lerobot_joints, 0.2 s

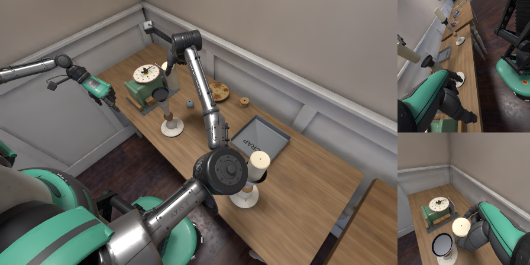R joints 79 24 -59 79 77 -66 37, 584 32 366, -18 46 -87, 94 35 -1, 28, tips 14 17 124, 16 75 125, 6 45 62, -10 43 56, -22 42 51. L joints 81 80 -88 106 119 -64 -68, 401 281 205, -1 1 -100, -10 100 1, 60, tips 15 5 124, 15 -98 125, 7 -43 74, -10 -40 66, -21 -39 59. Torso joints 329. Base. Camera 174 -375 794, 42 33 -84, 51 -86 -8
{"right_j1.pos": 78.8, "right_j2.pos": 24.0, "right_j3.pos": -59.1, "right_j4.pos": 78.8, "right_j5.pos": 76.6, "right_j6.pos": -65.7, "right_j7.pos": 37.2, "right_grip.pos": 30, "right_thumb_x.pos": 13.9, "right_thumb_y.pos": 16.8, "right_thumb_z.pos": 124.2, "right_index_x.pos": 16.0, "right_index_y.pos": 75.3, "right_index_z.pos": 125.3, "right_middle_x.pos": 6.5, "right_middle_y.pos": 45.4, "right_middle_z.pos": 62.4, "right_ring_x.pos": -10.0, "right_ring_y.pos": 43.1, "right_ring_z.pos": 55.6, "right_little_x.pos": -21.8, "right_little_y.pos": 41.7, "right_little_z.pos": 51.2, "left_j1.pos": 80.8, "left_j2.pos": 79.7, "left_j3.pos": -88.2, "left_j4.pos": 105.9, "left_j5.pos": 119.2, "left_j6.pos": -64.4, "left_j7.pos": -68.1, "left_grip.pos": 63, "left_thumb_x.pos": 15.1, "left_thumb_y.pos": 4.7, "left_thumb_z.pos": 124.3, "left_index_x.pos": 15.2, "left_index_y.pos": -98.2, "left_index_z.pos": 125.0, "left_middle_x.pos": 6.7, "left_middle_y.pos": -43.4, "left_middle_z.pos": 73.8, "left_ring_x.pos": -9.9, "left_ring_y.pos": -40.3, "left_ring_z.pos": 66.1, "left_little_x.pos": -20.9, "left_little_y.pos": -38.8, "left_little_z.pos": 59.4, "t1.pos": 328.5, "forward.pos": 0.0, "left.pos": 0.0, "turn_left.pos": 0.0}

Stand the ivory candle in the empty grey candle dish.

{"right_j1.pos": 77.8, "right_j2.pos": 24.9, "right_j3.pos": -60.0, "right_j4.pos": 85.5, "right_j5.pos": 73.8, "right_j6.pos": -65.9, "right_j7.pos": 43.4, "right_grip.pos": 14, "right_thumb_x.pos": 16.4, "right_thumb_y.pos": 37.9, "right_thumb_z.pos": 120.1, "right_index_x.pos": 18.0, "right_index_y.pos": 54.4, "right_index_z.pos": 120.2, "right_middle_x.pos": 6.5, "right_middle_y.pos": 44.6, "right_middle_z.pos": 63.0, "right_ring_x.pos": -10.2, "right_ring_y.pos": 43.3, "right_ring_z.pos": 55.1, "right_little_x.pos": -21.1, "right_little_y.pos": 40.8, "right_little_z.pos": 52.1, "left_j1.pos": 80.8, "left_j2.pos": 79.7, "left_j3.pos": -88.2, "left_j4.pos": 106.0, "left_j5.pos": 119.2, "left_j6.pos": -64.4, "left_j7.pos": -68.1, "left_grip.pos": 63, "left_thumb_x.pos": 15.2, "left_thumb_y.pos": 4.8, "left_thumb_z.pos": 124.3, "left_index_x.pos": 15.3, "left_index_y.pos": -97.6, "left_index_z.pos": 125.0, "left_middle_x.pos": 6.7, "left_middle_y.pos": -43.4, "left_middle_z.pos": 73.9, "left_ring_x.pos": -9.9, "left_ring_y.pos": -40.5, "left_ring_z.pos": 66.1, "left_little_x.pos": -20.7, "left_little_y.pos": -39.1, "left_little_z.pos": 59.4, "t1.pos": 328.5, "forward.pos": 0.2, "left.pos": -0.1, "turn_left.pos": 0.0}
